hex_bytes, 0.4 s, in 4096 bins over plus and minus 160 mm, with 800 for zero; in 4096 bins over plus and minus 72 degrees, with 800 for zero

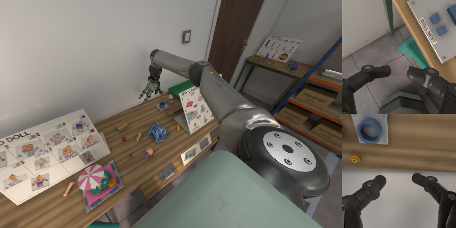R -137 520 709, -20 94 26, -72 4 -69, 38, tips 0 -29 145, 23 100 132, 0 27 146, -23 101 131. L -607 603 -274, -45 89 -2, -5 -1 100, 20, tips 0 20 129, 23 -103 129, 0 -18 130, -23 -103 129. Base. Head -38 46. Camera 675, 0 72 69, 100 0 0

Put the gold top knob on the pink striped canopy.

7EE7C88068057F7830B29800800800800800800800800800800800800800800800800800800D62800800800800800800800800800800800800800800800800800
